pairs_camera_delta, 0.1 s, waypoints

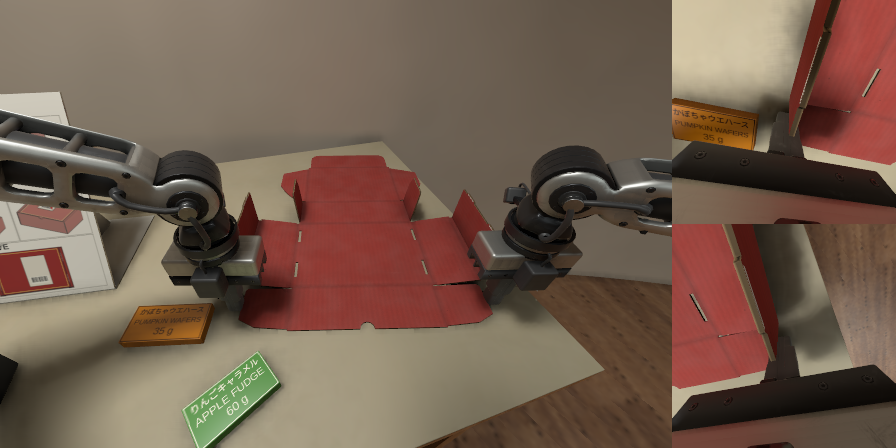R 246 111 418, 2 74 67, 100 -3 0, 0. L -155 119 411, -2 75 66, 100 0 4, 0. Base. Head -10 42. Camera 378, 0 -74 -67

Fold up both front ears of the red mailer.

R: position x=-8 y=-10 z=-10 rotation rx=+0.0 ry=-0.8 rz=+0.8 grip=+1 | L: position x=+9 y=-11 z=-10 rotation rx=+0.2 ry=+0.9 rz=-1.1 grip=+1 | base forward=+0 left=+0 turn_left=+0.0
